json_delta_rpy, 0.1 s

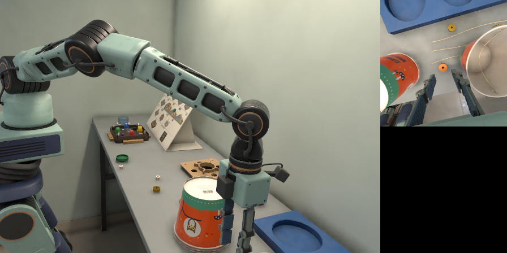R 312 -612 117, 0 0 -100, -20 -98 0, 49. Base. Camera -97 -957 543, 58 75 -31, 80 -59 7

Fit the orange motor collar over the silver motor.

{"arm": {"position": {"x": 0.1, "y": 0.1, "z": -9.3}}}
